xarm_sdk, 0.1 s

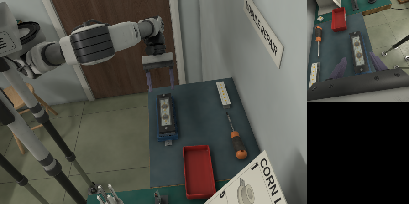R 604 -193 111, -26 -59 -77, -92 40 1, 69. Camera 358 -880 759, 20 69 -70, 89 -43 -16
arm.set_servo_cartesian([604.4, -193.2, 110.8, 179.6, -39.9, -113.4])
arm.set_gripper_position(534)

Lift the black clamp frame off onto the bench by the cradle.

arm.set_servo_cartesian([595.6, -213.6, 89.8, 179.6, -39.9, -113.4])
